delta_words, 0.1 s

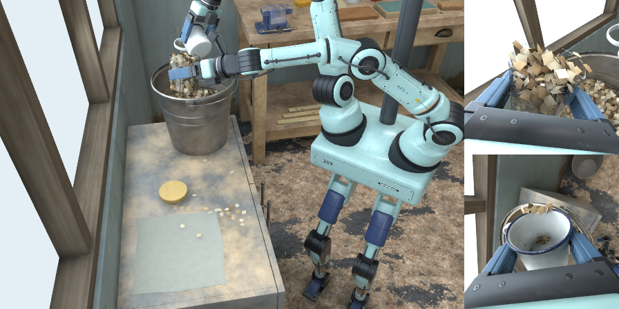R -141 607 1324, -40 91 -8, 73 37 57, 81. L -161 607 1097, -87 34 36, 48 38 79, 91. Camera 1748, -2 64 77, 100 3 0

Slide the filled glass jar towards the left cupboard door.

R up 1 close 10 L up 4 near 5 tipnear 8 tipleft 2 close 10
